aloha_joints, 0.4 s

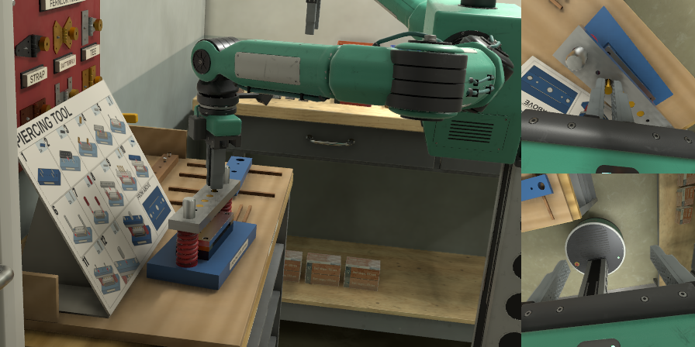R joints 119 51 -86 123 -60 101 -104, 409 -202 341, 0 1 -100, 0 -100 -1, 110. L joints 119 75 -121 110 -84 86 65, 500 449 146, -1 0 -100, -52 85 1, 10. Torso joints 615. Base. Camera 253 1670 566, 13 -94 -31, -99 -16 6
[2.084, 1.312, -2.112, 1.926, -1.463, 1.495, 1.127, 0.09, 2.084, 0.894, -1.503, 2.153, -1.040, 1.765, -1.817, 1.00, 0.615, 0.000, 0.000, 0.000]

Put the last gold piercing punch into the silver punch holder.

[2.084, 1.313, -2.112, 1.928, -1.464, 1.495, 1.128, 0.23, 2.085, 0.894, -1.502, 2.154, -1.038, 1.765, -1.816, 1.00, 0.615, 0.000, 0.000, 0.000]
